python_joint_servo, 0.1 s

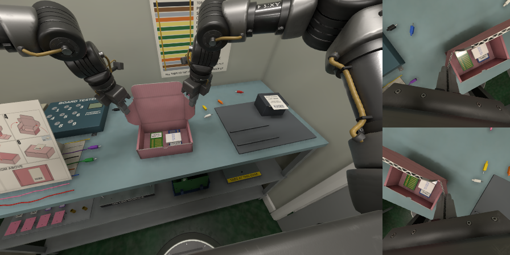R joints 118 16 -112 92 -65 18 -52, 588 -100 185, 17 14 -97, 65 -76 1, 2. L joints 119 24 -113 96 -65 17 -57, 587 158 183, 18 -14 -97, -66 -75 -2, 2. Torso joints 705. Base. Head -10 47. Camera 129 -14 540, 67 -12 -73, -17 -98 0
right.servo_j([2.060, 0.279, -1.949, 1.614, -1.128, 0.318, -0.909])
right.gripper.move(0.002)
left.servo_j([2.073, 0.411, -1.973, 1.680, -1.135, 0.299, -0.989])
left.gripper.move(0.002)
torso.move(0.705)
base.move(0.000, 0.000, 0.000)
head.move(-0.175, 0.820)

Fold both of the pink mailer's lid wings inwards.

right.servo_j([2.050, 0.233, -1.889, 1.710, -1.209, 0.177, -0.417])
right.gripper.move(0.000)
left.servo_j([2.071, 0.373, -1.927, 1.794, -1.192, 0.165, -0.475])
left.gripper.move(0.000)
